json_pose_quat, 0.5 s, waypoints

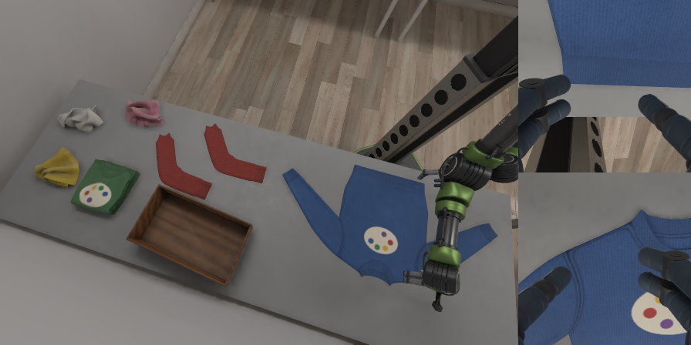R 510 -517 879, 4 -1 -100, -55 -83 -1, 56, tips 0 -37 146, 12 36 147, -12 36 147. L 180 -273 881, -8 -12 -99, -55 -82 14, 56, tips 0 37 145, 12 -36 146, -12 -36 146. Base. Camera 264 -1052 1835, -32 11 -94, 30 95 1
{"right": {"position": [0.510, -0.517, 0.879], "rotation": [0.000, -0.957, 0.289, -0.021], "gripper": 0.056, "thumb": [0.000, -0.037, 0.146], "index": [0.012, 0.036, 0.147], "middle": [-0.012, 0.036, 0.147]}, "left": {"position": [0.180, -0.273, 0.881], "rotation": [0.068, 0.955, -0.288, -0.021], "gripper": 0.056, "thumb": [0.000, 0.037, 0.145], "index": [0.012, -0.036, 0.146], "middle": [-0.012, -0.036, 0.146]}, "base": [0.000, 0.000, 0.000]}

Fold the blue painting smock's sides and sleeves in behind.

{"right": {"position": [0.501, -0.518, 0.846], "rotation": [-0.002, -0.957, 0.289, 0.000]}, "left": {"position": [0.161, -0.287, 0.847], "rotation": [0.003, 0.957, -0.290, 0.000], "gripper": 0.057, "thumb": [0.000, 0.038, 0.145], "index": [0.012, -0.035, 0.146], "middle": [-0.012, -0.035, 0.146]}}
